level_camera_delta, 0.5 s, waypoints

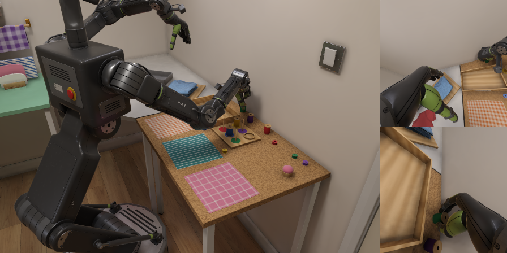R 251 673 1293, 28 96 -2, 3 1 100, 24, tips 15 27 124, 24 65 126, 7 66 125, -10 41 58, -21 41 53. L -49 365 1304, 0 100 0, -62 0 -78, 96, tips 15 12 123, 21 -106 124, 4 -106 125, -13 -107 122, -28 -104 102. Base. Camera 731, -1 52 85, 100 1 0

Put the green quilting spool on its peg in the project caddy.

R488438445500517499485t501511498i499495499m499494498r499503498l500501499 L500500500500500500500 B500500500
